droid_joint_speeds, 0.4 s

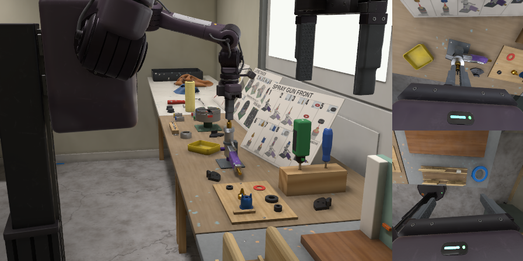R joints 159 -3 105 104 52 63 155, 304 -529 442, 0 0 -100, 0 -100 0, 110. L joints 113 52 -127 84 -74 16 119, 529 372 183, 0 0 -100, 0 -100 0, 9. Torso joints 818. Base. Camera 7 -950 505, 28 93 -26, 96 -29 -1

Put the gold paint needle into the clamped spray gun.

[0.00, 0.00, 0.00, 0.00, 0.00, 0.00, 0.00, 0.00, -0.05, 0.00, 0.00, -0.01, 0.04, -0.02, 0.01, 0.93, 0.000, 0.000, 0.000, 0.000]
